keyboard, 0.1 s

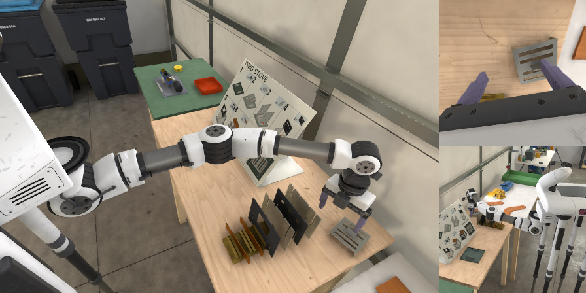R 362 603 375, 6 99 -8, 61 -10 -78, 98. Base. Camera 653, 1 67 75, 100 -2 0

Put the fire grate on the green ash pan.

> z10
